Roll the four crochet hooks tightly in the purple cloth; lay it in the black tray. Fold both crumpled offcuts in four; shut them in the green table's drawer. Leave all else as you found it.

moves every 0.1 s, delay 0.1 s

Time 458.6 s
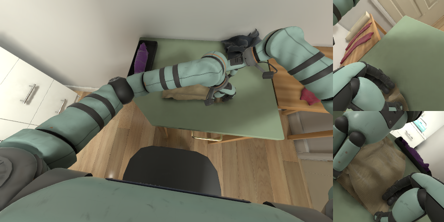C570 R557604330496600500401496513023t513522604i518557605m504557605e618563266 L553604304500600500400500492026t512480604i518441605m503441605e459578299

hold
Rt500503500i500497500m500497500 Lt501497500i500503500m500503500
Rt500505500i500495500m500495500 Lt501495500i500505500m500505500
Ri500495500 Lm500505500
Rt500505500i500495500m500495500 Lt500495500i500505500m500505500
Rt500505500i500495500m500495500 Li500505500m500505500
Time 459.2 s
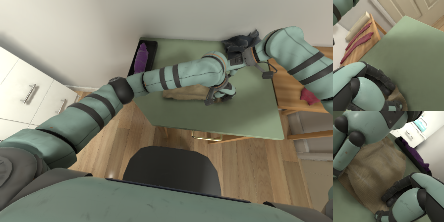C570 R557604330496600500401496513016t513525605i518553605m504553605e618563266 L553604304500600500400500492019t513477604i518445605m503445605e459578299

Ri500495500m500495500 Lt500496500i500505500m500505500
Rt500505500i500494500m500495500 L499501500t500496500i500506500m500506500
Rt500506500i500494500m500495500 Lt500495500i500506500m500506500
Rt500507500i500493500m500494500 Lt500495500i500506500m500506500
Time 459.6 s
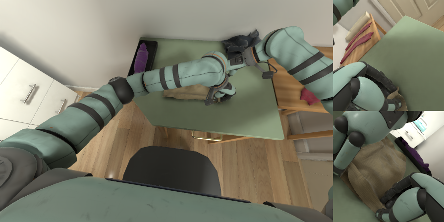C570 R557604330496600500401496513009t513527605i518548606m504548606e618563266 L553604305500600500400500492010t513474605i518451606m503451606e459578299

Rt500503499i500493499m500494500 Lt500494500i500506500m500506500
Ri500492498m500494500 Lt500499499i500507498m500507499
Rt500504498i499495498m500495499 Lt500499499i500507498m501507499
Rt501512497i499495498m500499498 Lt500492498i499504498m501503498
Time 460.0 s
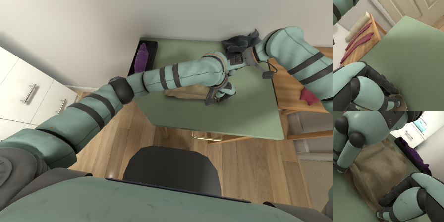C570 R557604330496600500401496513002t512527606i519543606m504542606e618563266 L553604305500600500400500492002t513472605i518458606m503457606e459578300

Rt501517496i498493497m500498498 Lt501487497i499504499m501503498
Rt502520494i499490496m500497497 Lt501482495i499506497m500504497
R499501500m500496498
hold
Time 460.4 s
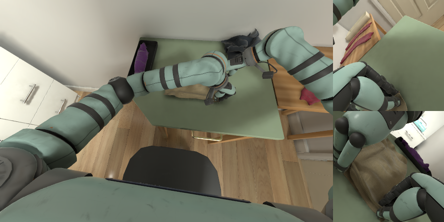C570 R557604330496600500401496513001t512530605i518543606m503543605e618563266 L553604305499600500400499492000t513471605i518459605m503458606e459578300

Ri497490496
Rm501495498
hold
Ri498489496
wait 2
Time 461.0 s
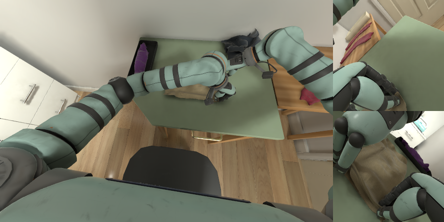C570 R557604330496600500401496513000t512530605i517542605m504543606e618563266 L553604305500600500400500492000t513470605i519459605m503458606e459578300

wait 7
R498499500 L498498500
R497496500 L497496500
R497494500 L497493499
R496491499 L496491499
R491487499 L491487499t501486495
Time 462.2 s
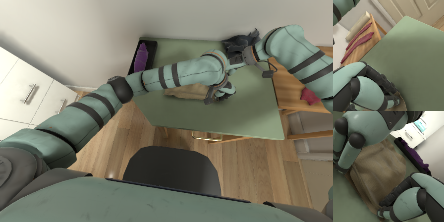C570 R556603329496600500401496513000t512530605i516542605m504543606e618562266 L552603304500600500400500492000t513469605i519458605m502458606e458577299

R487485501 L487484500
R485484501 L486484501
R485484501 L486485501
R491490501 L491490500
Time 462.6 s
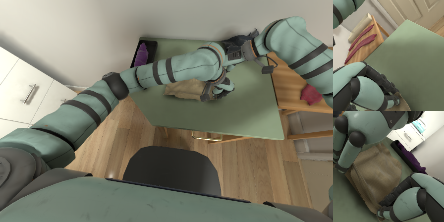C570 R552597330496600500401496513000t512530605i516542605m504542606e617560269 L548597305500600500400500492000t513469605i519458605m503458606e455575302

R497496500
hold
hold
hold
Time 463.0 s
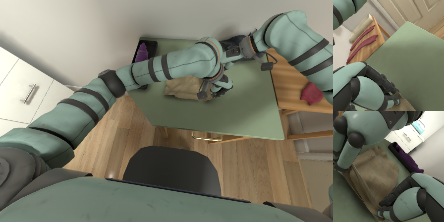C570 R550595330496600500401496513000t512530605i516542605m504542606e616559270 L546595305500600500400500492000t513469605i519458605m503458605e453573303

hold
hold
L498499499
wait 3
R492492500500500499500 L492492500500500499500
R486485502500500498500 L486486501500500498500
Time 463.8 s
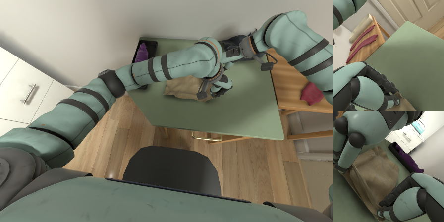C570 R550595330496600500401496513000t512530605i516542605m504542606e616559270 L545595305500600500400500492000t513469605i519458605m503458605e453574303

R484483503500499498500 L483484502500500497500
R484483502500499498500 L483484502500500497500
R484483502 L484485502500500498500
R485484502500501499500 L484485502500500498500
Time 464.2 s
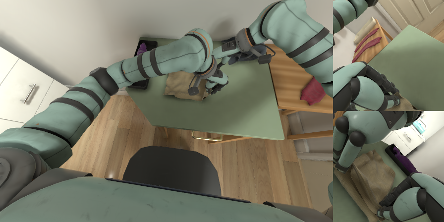C570 R544589331498600500401498513000t512530605i516542605m504542606e613555275 L539589306504600500400504492000t513469605i519458605m502458606e446572304

R483485503500501498500 L482486502500500497500
R480485503500502498500 L480487503500500496500
R479485503500502498500 L478488503500500496500e479505497
R479486503499502498500 L478489503501500495500
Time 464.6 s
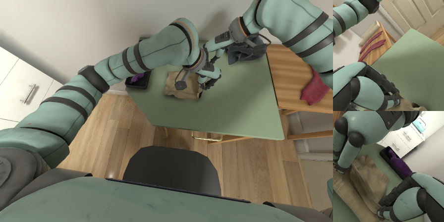C570 R536583333501600500401501515000t512530605i516542605m504542606e608551280 L532584308508600500401508492000t513469605i519458605m502458606e438571305

R479496504499502497500 L479497503501501495500
R479506503500501497500 L480506503500501495500
R479511503500501497500 L480511503500501495500
R480511503500501497500 L480511502500501495500
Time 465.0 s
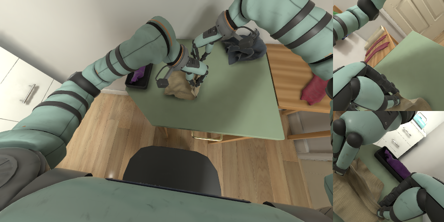C570 R527581334505600498402505517000t512530605i516542605m504542606e602549286 L523582309516599501402516493000t513469605i519458605m503458605e428575301

R482513502500501497500 L482512502500501495500
R484514502500501497500 L485513502500501495500
R485514501500501498500 L486513501500501495500
R486514501500501498500 L486513501500502496500
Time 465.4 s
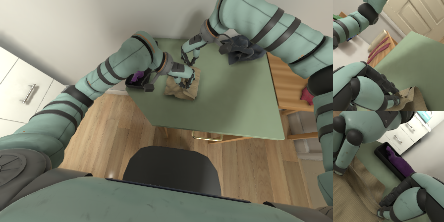C570 R520588336510599497402510518000t512530605i516542605m504542606e595551289 L516588311524597501403524495000t513469605i519458605m503458605e419582293

R486514502500501498500 L486514502500502496500e489515481
R487513502500501498500 L487513502500501496500
R492508500 L492507500
hold
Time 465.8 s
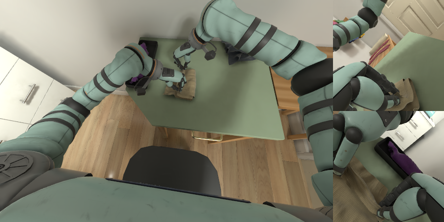C570 R514594337513599496403513520000t512530605i516542605m504543606e588554292 L510595312530595500405530497000t513469605i519458605m503458605e414589285

hold
R501498499
hold
hold
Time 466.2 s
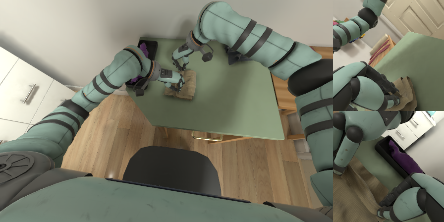C570 R513595337513599497403513520000t512530605i516542605m504543606e588554292 L509595312531595500405531497000t513469605i519458605m503458605e413589284

L501499499
hold
L501498499
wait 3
R497502500501500503500 L497502500501502504500
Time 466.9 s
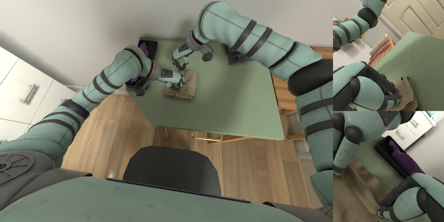C570 R513595337513599497403513520000t512530605i516542605m504543606e588554292 L509595312530595500405530497000t513469605i519458605m503458605e413589285

R493506500501500505500 L494506500501503509500
R492509500501500506500 L492507501500503512500
R492508501502500507500 L492507501500503512500
R493506500502500507500 L494505500500503510500
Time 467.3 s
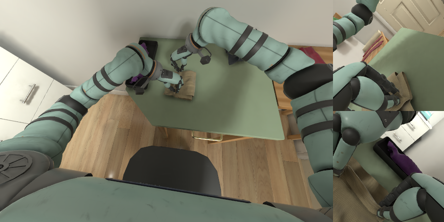C570 R510598337507600498402507520000t512530605i516542605m504543606e587558291 L507598312520598500402520501000t513469605i519458605m503458605e413585288

R496503500502500507500 L496503500500503510500
R496502500502500507500 L497502500501503510500
R497502500502500506500 L497502499501502508500
R498501499501500504500 L498501499500501505500
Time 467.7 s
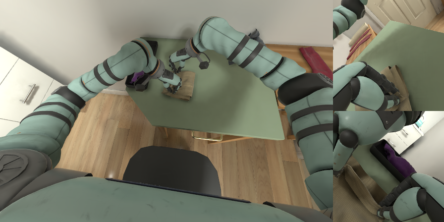C570 R507600338496600500402496520000t512530605i516542605m504543606e588564289 L504601313504600500400504505000t513469605i519458605m503458605e414579293

hold
L500498499
hold
Lm501504498
Rt502511497i501497499m500501499 Lt501492497i498503499m501499499
Rt501499499i502510502m499510500 L500499499500500501500t500503499i499491501m501489500
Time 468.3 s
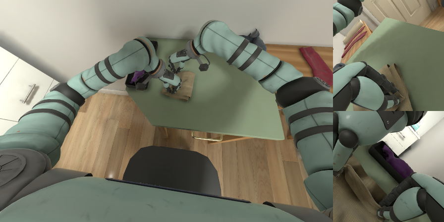C570 R507601338493600501402493520000t512530605i516542605m504543606e588565288 L503601313500600500400500506000t513469605i519458605m503458605e415578294

Rt501490499i501517500m500512499 Lt500511500i500484501m500485500
Rt501488499i500517500m500515500 L500498499501500501500t500513501i499483500m500487500
R500499499500500501500i500514499m500510500 L501498499501500502500m500490500
Rt500495500i500506499 Lt500505500i499495499m500495500
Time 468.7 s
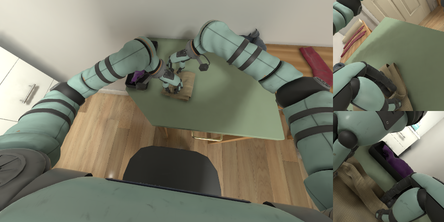C570 R507601338493600501402493520018t513523605i517554606m504554605e588565288 L503601313499600500400499506019t513477604i518445606m503445605e415577295

Rt500499500 L500498499500500501500
L500498499500500501500
L500499499500500501500
L500499499500500501500
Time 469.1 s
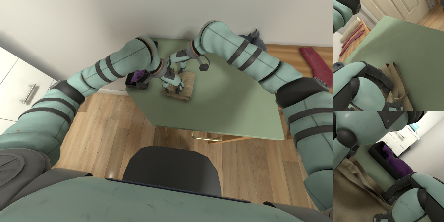C570 R507601338492600501402492520029t513519604i518560605m504560605e588566288 L503601313497600500400497506028t513481604i517440605m503440605e415576296

R501498499501500501500 L500498499500500501500
L501498499500500501500
hold
hold
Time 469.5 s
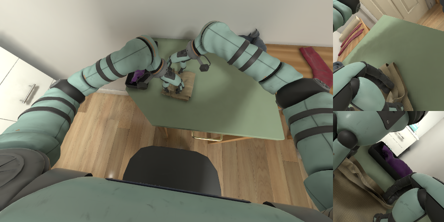C570 R507601338491600502402491520028t513519604i518560605m504560605e589566288 L504601313495600500400495506029t513481604i517440605m503440605e416576296

hold
R499498497501499505500 L499498500501500505500
R499497495502498510500 L498498501501500509500
R501498494502498512500 L499498501501500510500
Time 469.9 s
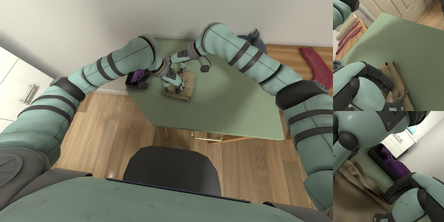C570 R506601338486599502403486519028t513519604i518560605m504560605e589567287 L503601313490600501401490506029t513481604i517440605m503440605e417575297

R499498494502498512500 L498498502501500509500
R492498496502498508500 L492498502500500506500
R486499498 L486498502e493500498
R483499499500500500500 L483499503
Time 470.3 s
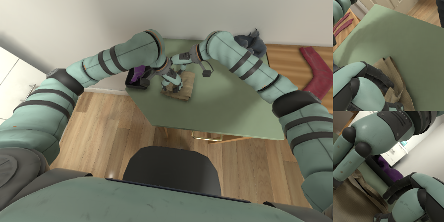C570 R504600336472596504405472516028t513519604i518560605m504560605e590573283 L500601314479598501402479506029t513481604i517440605m503440605e418569301

R483499499 L482499503
R484499499 L483499503
R485499500 L484499502
R485499501 L484499502
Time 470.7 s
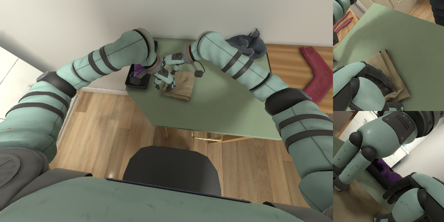C571 R497601336472596504405472516028t513519604i518560605m504560605e586574285 L493601316480598501402480506029t513481604i517440605m503440605e412569298

R485497501 L484498502
R488489501 L486490501
R492480502 L489480499
R502473504500500497500 L494473494500495497500
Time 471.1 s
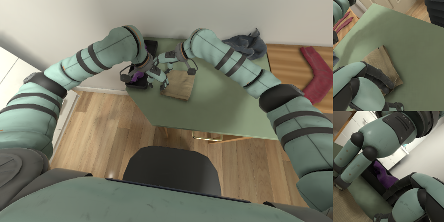C571 R491598337473596504405472516028t513519604i518560605m504560605e581572287 L486598316480598501402480506029t513481604i517440605m503440605e407567296

R512469506499500494500 L498470490500491494500
R517468506499500493500 L500468489500489492500e489492496
R516470506499500494500 L501471490500489493500
R510481503 L501482494500493496500
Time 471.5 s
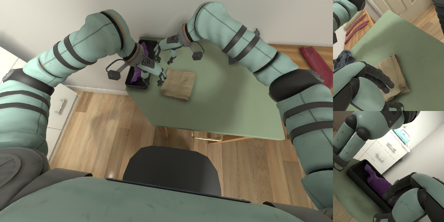C571 R496585340481598503403480516028t513519604i518560605m504560605e582562292 L485586313489599499401489493029t513481604i517440605m503440605e401561295

R504492500 L501493497
hold
hold
hold
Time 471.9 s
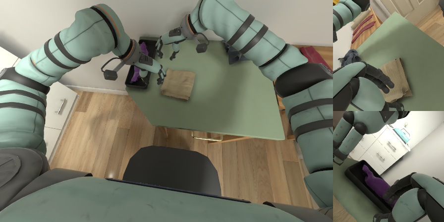C571 R497582341482598502403482516028t513519604i518560605m504560605e583558292 L486583312491600499401491489029t513481604i517440605m503440605e400559294

hold
R501499499
R502499499
hold
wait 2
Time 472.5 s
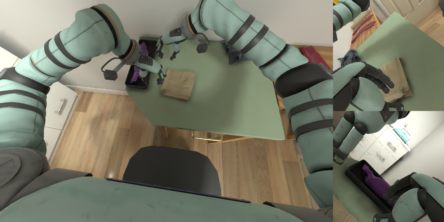C571 R498583341482598502403482516028t513519604i518560605m504560605e583558292 L486583312491600499401491489029t513481604i517440605m503440605e400559294

B500497500
B500487500
R502498498500500500500 B500472499
B500459499
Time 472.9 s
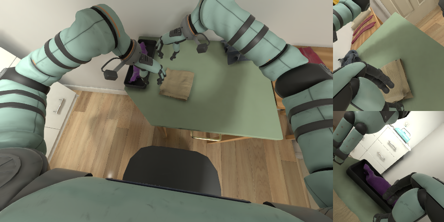C571 R499583341483599502403483516028t513519604i518560605m504560605e584558292 L487583312492600499401492489029t513481604i517440605m503440605e400559294

B500450499
B500444498
B500440498
B500443499
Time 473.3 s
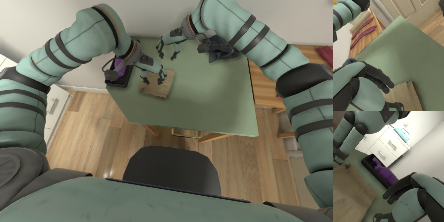C571 R498582341482598502403482516028t513519604i518560605m504560605e580558293 L486583312491600499401491489029t513481604i517440605m503440605e397559295

B500448499
B500457498
B500469499
B500484499
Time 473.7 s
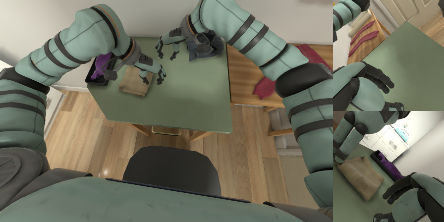C570 R497582341482598502403482516028t513519604i518560605m504560605e580558293 L485583312491600499401490489029t513481604i517440605m503440605e396559294

hold
L495499500500500499500
hold
hold
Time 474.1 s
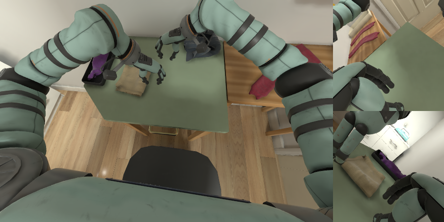C571 R498582340483598502403483516028t513519604i518560605m504560605e584558292 L486583312492600499401492489029t513481604i517440605m503440605e400559294

hold
hold
hold
hold
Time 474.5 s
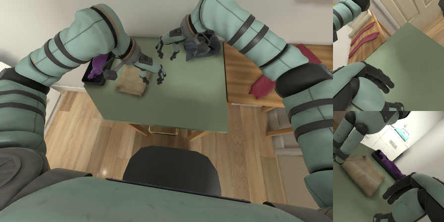C571 R498582341482598502403482516028t513519604i518560605m504560605e583558292 L486583312491600499401491489029t513481604i517440605m503440605e399559294

R507501503500505499500 L497497506501493498500
R514504508499509498500 L495496512502486496500
R517505510499511498500 L494495514503484496500
R517505510499511498500 L493495515503483496500
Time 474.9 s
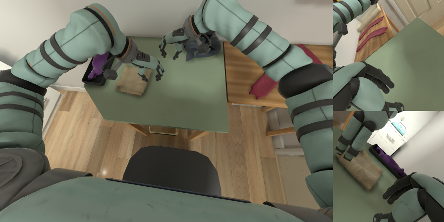C571 R502584343484599503404484525028t513519604i518560605m504560605e585558292 L484582316495600500403495476029t513481604i517440605m503440605e397559292

R516505509499511498500 L493496515503483496500
R516505509499511498500 L493495514503484496500
R516505509500511497500 L493495514503484496500
R517504510500511497500 L494496514503483496500
